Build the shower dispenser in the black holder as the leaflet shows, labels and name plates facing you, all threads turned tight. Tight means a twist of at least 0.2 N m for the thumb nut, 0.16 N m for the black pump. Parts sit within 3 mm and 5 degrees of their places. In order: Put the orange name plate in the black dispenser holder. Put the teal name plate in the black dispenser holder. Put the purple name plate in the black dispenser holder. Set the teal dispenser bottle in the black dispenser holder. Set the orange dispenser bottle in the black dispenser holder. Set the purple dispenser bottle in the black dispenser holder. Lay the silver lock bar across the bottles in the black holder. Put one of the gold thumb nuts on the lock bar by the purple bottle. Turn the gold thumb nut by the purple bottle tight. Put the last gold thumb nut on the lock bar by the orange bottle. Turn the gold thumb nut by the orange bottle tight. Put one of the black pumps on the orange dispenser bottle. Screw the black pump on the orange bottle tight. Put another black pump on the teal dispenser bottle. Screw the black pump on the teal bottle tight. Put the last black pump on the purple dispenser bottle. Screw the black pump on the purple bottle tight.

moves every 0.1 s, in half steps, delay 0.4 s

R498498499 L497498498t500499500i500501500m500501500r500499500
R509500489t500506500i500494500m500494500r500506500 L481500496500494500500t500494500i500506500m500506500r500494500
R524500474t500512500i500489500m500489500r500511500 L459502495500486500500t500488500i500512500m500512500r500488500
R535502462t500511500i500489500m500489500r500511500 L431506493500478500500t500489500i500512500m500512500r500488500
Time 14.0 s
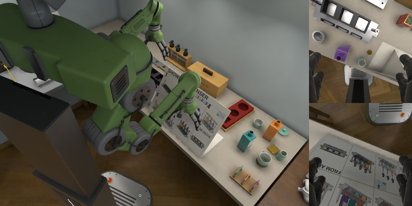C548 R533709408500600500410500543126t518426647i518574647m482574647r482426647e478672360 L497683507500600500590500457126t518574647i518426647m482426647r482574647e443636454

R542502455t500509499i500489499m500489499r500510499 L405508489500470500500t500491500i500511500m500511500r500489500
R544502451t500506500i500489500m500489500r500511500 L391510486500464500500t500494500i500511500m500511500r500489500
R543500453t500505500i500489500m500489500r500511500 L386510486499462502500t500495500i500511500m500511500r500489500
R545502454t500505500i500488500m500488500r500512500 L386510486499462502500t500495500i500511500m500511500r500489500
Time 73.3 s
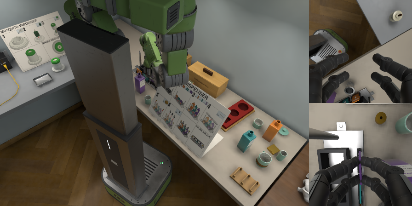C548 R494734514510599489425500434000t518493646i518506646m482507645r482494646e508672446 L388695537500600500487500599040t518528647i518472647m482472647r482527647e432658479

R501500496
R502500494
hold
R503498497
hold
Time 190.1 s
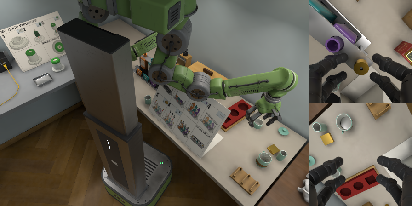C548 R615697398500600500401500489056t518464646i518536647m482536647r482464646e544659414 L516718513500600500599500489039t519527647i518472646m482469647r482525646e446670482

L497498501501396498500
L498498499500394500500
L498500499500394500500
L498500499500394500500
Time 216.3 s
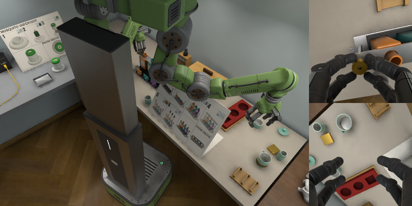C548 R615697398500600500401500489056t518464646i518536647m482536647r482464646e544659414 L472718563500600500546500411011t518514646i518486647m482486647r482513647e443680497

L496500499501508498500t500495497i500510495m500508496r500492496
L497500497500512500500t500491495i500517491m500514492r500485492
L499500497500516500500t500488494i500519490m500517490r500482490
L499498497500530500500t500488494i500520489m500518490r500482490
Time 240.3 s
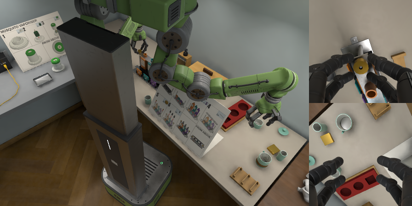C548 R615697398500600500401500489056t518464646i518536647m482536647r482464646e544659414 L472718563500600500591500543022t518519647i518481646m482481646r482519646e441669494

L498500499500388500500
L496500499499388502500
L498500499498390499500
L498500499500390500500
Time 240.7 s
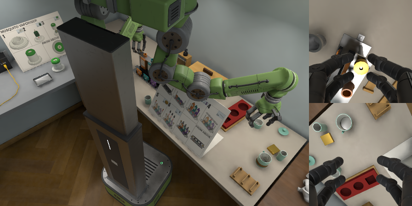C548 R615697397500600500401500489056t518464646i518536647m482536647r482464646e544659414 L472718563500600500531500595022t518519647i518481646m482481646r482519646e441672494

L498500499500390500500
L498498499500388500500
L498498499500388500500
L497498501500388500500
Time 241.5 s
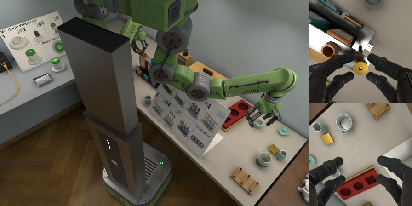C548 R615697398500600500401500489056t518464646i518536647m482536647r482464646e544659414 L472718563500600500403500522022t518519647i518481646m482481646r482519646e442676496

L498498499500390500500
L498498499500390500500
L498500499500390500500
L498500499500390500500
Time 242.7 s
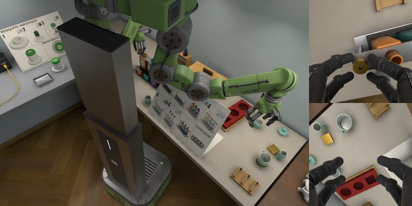C548 R615697398500600500401500489056t518464646i518536647m482536647r482464646e544659414 L472718563499600500543500410022t518519647i518481646m482481646r482519646e443681497

L498500499500492500500
L498500499500490500500t500494500i500505500m500504500r500495500
L498498499500492500500t500494500i500505500m500504500r500495500
L498498499500494500500t500494500i500505500m500504500r500495500
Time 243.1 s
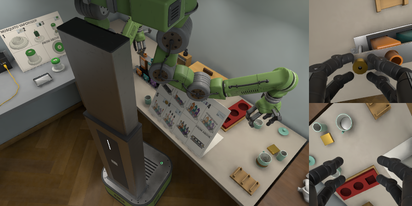C548 R615697398500600500401500489056t518464646i518536647m482536647r482464646e544659414 L472718563500600500544500410020t518517647i518482647m482482646r482518646e443681497

L498500499500494500500t500494500i500505500m500504500r500495500
L498500499500498500500t500499499i500505500m500504500r500495500
L496498500500504500500i500505500m500504500r500495500
L496498500500506500500i500506500m500504500r500495500
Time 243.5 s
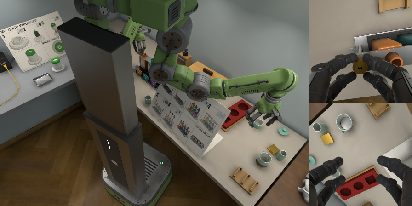C548 R615697398500600500401500489056t518464646i518536647m482536647r482464646e544659414 L472718563500600500550500413006t518510647i518488647m482486646r482512647e443681497

L496500499500508500500m500505500
L499500497500512500500m500505500
L499500497498518499500t500495498i500510495m500507497r500491496
L496500499498532499500t500486493i500523487m500519489r500478488
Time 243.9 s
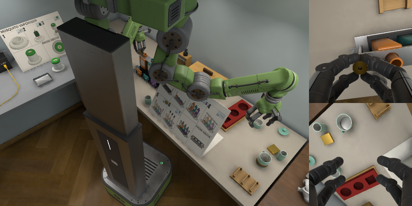C548 R615697398500600500401500489056t518464646i518536647m482536647r482464646e544659414 L472718564500600500549500413001t518508647i518492647m482490646r482508647e443681497

L496500499500548500500t500480489i500532479m500529481r500469480
L499498497501574498500t500478487i500535476m500531478r500466476
L499498497501596498500m500531479
L496498499500604500500
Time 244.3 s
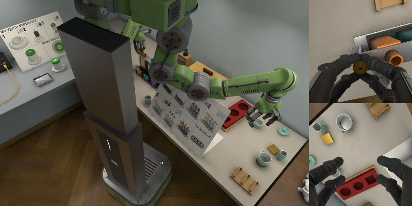C548 R615697398500600500401500489056t518464646i518536647m482536647r482464646e544659414 L472718564500600499539500408000t518507646i518493647m482493647r482506647e443681497

L498496499500606500500r500467478
L498498499500606500500i500532478
L498498499501606498500
L498496499500606500500
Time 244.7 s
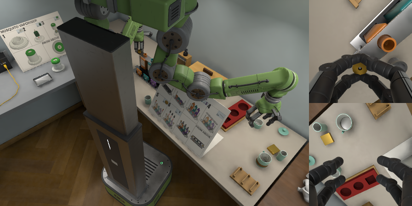C548 R615697398500600500401500489056t518464646i518536647m482536647r482464646e544659414 L472718563500600500482500402000t519503644i518497646m482495645r482504646e442680497

L498498499500606500500
L498498499500606500500i500533477
L499498497500606500500t499483490
L499498497500606500500m500529481
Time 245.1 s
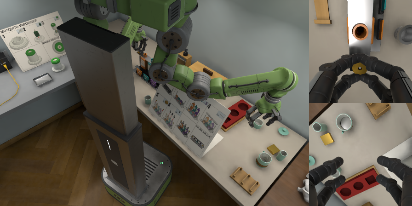C548 R615697398500600500401500489056t518464646i518536647m482536647r482464646e544659414 L472718563500600500418500443000t519503644i518496646m482495645r482505646e442679496

L499498497500606500500
L497498497500606500500i500534476
L497498497501606498500r500468477
L495498496501606498500
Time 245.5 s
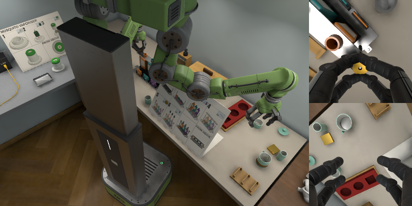C548 R615697398500600500401500489056t518464646i518536647m482536647r482464646e544659414 L472718564500600500402500519000t519502643i518495647m482497644r482503646e442677496

L493498495500606500500
L491500496500606500500i500535475
L490502498500606500500
L492504499500606500500
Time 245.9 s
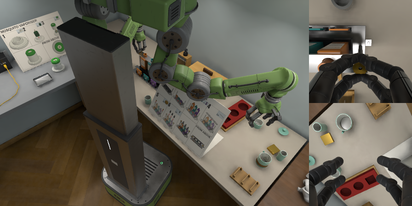C548 R615697398500600500401500489056t518464646i518536647m482536647r482464646e544659414 L472718564500600500444500583000t519501643i518495647m482498644r482504646e442675495

L491504501500608500500
L493504502500608500500r500464476
L494502504500608500500
L496502505500606500500
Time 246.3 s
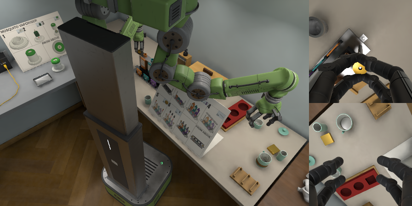C548 R615697397500600500401500489056t518464646i518536647m482536647r482464646e544659414 L472718564500600500519500598000t519500642i518493648m482499644r482506647e442673495

L496502505501606498500
L498502506501608498500i500539474r500461474
L499502504500604500500m500523484
L495500502502576501500
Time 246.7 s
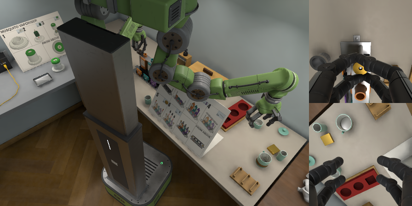C548 R615697397500600500401500489056t518464646i518536647m482536647r482464646e544659414 L472718563500600499583501556000t520498641i518491648m482501642r482509648e442670495

L496498500501544498500
L496498500500520500500
hold
hold
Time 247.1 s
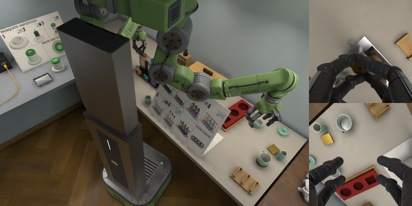C548 R615697397500600500401500489056t518464646i518536647m482536647r482464646e544659414 L472718563500600499599500485000t520497641i518491648m482503642r482510648e442668495

L496502499501504498500t499488493i500539474
L496502500501508498500t499497498i500527483m500511492r500472483
L496502500500508500500t499515503i500503494m500490501r500496494
Lt499524505i500485498m500474504r500514498
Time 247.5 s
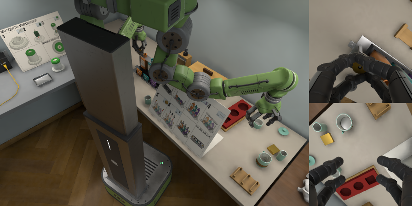C548 R615697398500600500401500489056t518464646i518536647m482536647r482464646e544659414 L472717563500600499596500472000t520497641i518491649m482502642r482510648e441667494

Lt499526505i500483499m500473505r500516499
L496502499500498500500t499519503i500482501m500474506
L496498499500494500500t500508501i500491501m500488502
L496498499500486500500i500497500m500496500
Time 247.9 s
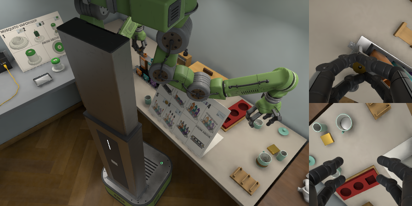C548 R615697397500600500401500489056t518464646i518536647m482536647r482464646e544659414 L472717563500600500595500468000t519504642i518491646m482500641r482510647e441667494

L498498499500456500500
L498500499500426500500
L498500499500412500500
L498500499500408500500
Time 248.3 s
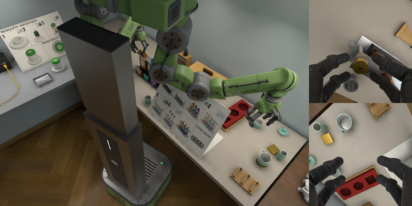C548 R615697398500600500401500489056t518464646i518536647m482536647r482464646e544659414 L472718563500600500596500471037t519526646i518474647m482474647r482525647e441667494

L498498499500406500500
L498498499500408500500
L498498499500408500500
L496500499500414500500
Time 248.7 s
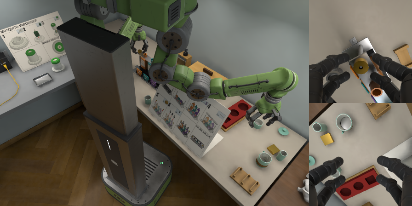C548 R615697398500600500401500489056t518464646i518536647m482536647r482464646e544659414 L472718563500600500597500524037t519526647i518474647m482474646r482526647e441668494

L493500502500446500500
L490502505500480500500
L485500507
L483500506
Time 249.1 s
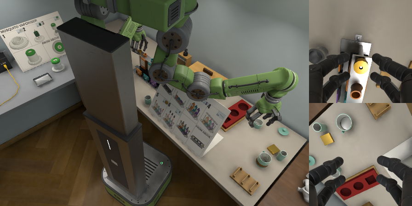C548 R615697398500600500401500489056t518464646i518536647m482536647r482464646e544659414 L472718563500600500560500580037t519526647i518474647m482474646r482526647e441671494

L485500505
L488500504
L493500502
hold
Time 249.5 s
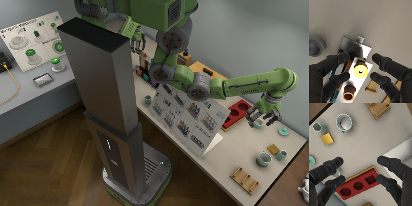C548 R615697398500600500401500489056t518464646i518536647m482536647r482464646e544659414 L470718565500600500546500589037t519526647i518474647m482474646r482526647e441672495

hold
hold
Lm500508502r500491501
Lm500517495r500483495
Lm500517495r500483495
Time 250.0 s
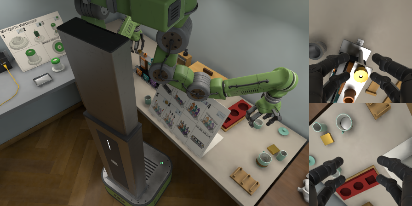C548 R615697398500600500401500489056t518464646i518536647m482536647r482464646e544659414 L468718565500600500546500589037t519526647i518474647m482474646r482526647e441672495

Lm500517494r500483494
Lm500516493r500483493
hold
hold
hold
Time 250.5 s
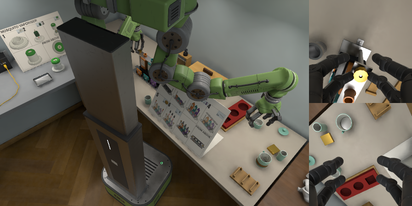C548 R615697398500600500401500489056t518464646i518536647m482536647r482464646e544659414 L468718565500600500546500589037t519526647i518474647m482482645r482519646e441672495

hold
L497498501500510500500
L499498502500520500500
L501498503500532500500
L502498505500544500500
L502498505501554498500
L505500504501560498500
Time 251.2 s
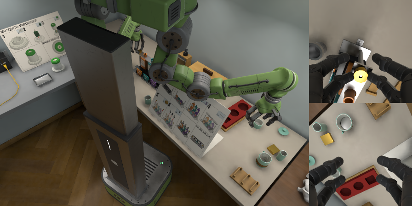C548 R615697398500600500401500489056t518464646i518536647m482536647r482464646e544659414 L468718565500600500548500587037t519526647i518474647m482482645r482519646e441672495

L504498506502564501500
L503498508502566501500
L502500507500566500500
L501500509500564500500
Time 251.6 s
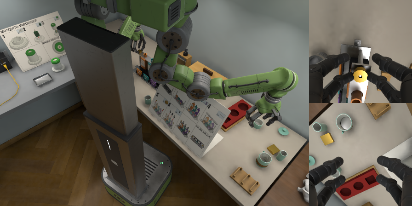C548 R615697398500600500401500489056t518464646i518536647m482536647r482464646e544659414 L469718566500600499572500569037t519526647i518474647m482482645r482519646e441670496

L502498511503564499500
L505498508503564499500
L505498504500566500500
L505498504502562501500
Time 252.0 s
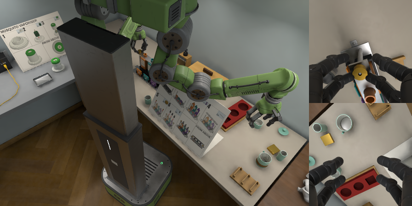C548 R615697397500600500401500489056t518464646i518536647m482536647r482464646e544659414 L471718566500600499596500528037t519526647i518474647m482483644r482516645e442669497

L504498506503538499500r500485494
L502500505501514498500
hold
hold
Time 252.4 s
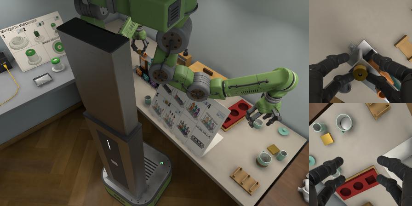C548 R615697397500600500401500489056t518464646i518536647m482536647r482464646e544659414 L472718566500600499598500481037t519526647i518474647m482483644r482517645e442667497

Lm500512496r500488496
Lm500504499r500496499
Lt500501500m500499500r500501500
Lt500502500i500498500m500499500r500501500
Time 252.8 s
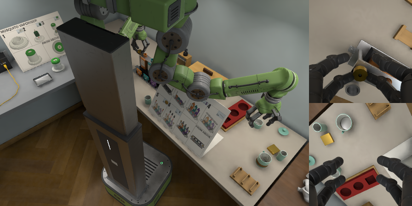C548 R615697397500600500401500489056t518464646i518536647m482536647r482464646e544659414 L473718567500600500594500465037t519526647i518474647m482482644r482517645e443667497

L499500504t500503500i500497500m500499500r500502500
Lt500503500i500496500m500499500r500502500
Lt500501500i500498500r500502500
Lm500499500
Li500501500
hold
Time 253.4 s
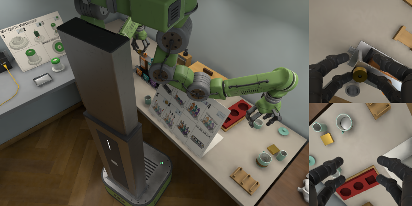C548 R615697398500600500401500489056t518464646i518536647m482536647r482464646e544659414 L473718567500600500594500465040t519528647i518472647m482480645r482520645e443667497

Lm500496500r500505500
Lm500494501r500506501
Lm500494501r500506501
L498496499t500498500i500502500m500497501r500502501e501510503
L498478499t500496499i500505499m500505500r500495499
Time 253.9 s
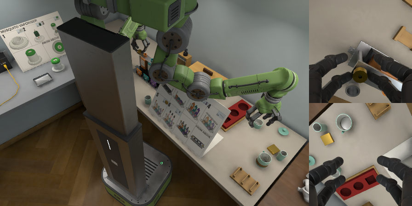C548 R615697397500600500401500489056t518464646i518536647m482536647r482464646e544659414 L473718567500600500594500465042t519529647i518471647m482478645r482522645e443667497

L500460500500498500500t500498500i500502500m500500501r500499500
L517450506500492500500r500501500
L539454515499484502500
L564464528499476502500i500499500m500499500
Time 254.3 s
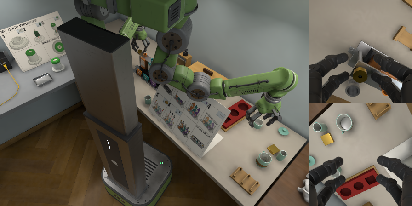C548 R615697398500600500401500489056t518464646i518536647m482536647r482464646e544659414 L473718567501600500594500465041t519528647i518472647m482473646r482527646e443667497

L584478538500472500500
L593488542501472498500
L594494540501474498500
L593494537501474498500
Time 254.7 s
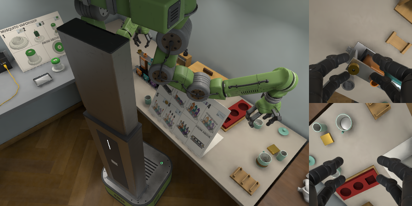C548 R615697397500600500401500489056t518464646i518536647m482536647r482464646e544659414 L479708570500600500596500473037t519527647i518474647m482473647r482527646e445664501

L592494539501474498500
L594496540501474498500
L592496539503474499500
L585502536503476497500
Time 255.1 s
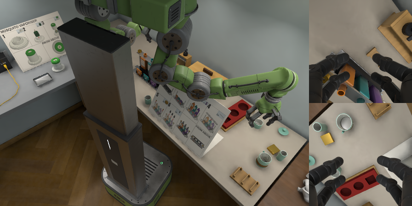C548 R615697398500600500401500489056t518464646i518536647m482536647r482464646e544659414 L500706579499600500600501493038t519527647i518473646m482473647r482527646e457659514

L573510532503480497500
L544518519503488497500
L516524508
L500520500501498496500
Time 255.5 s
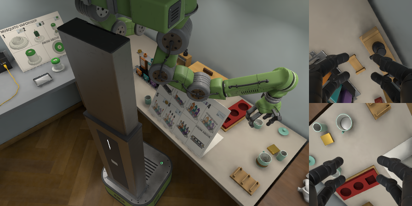C548 R615697397500600500401500489056t518464646i518536647m482536647r482464646e544659414 L520705587498600499599502512038t519527647i518473646m482473647r482527646e471651526

hold
hold
hold
L497502501500486500500
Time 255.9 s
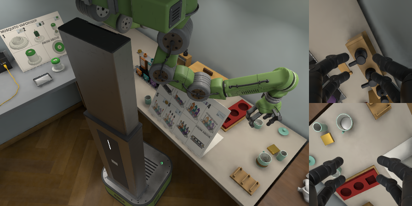C548 R615697398500600500401500489056t518464646i518536647m482536647r482464646e544659414 L528710591499600500598501519038t519527647i518473646m482473647r482527646e479644531

L497504501500470500500
L496506499500452500500
L496510499501442498500
L496518499501448498500
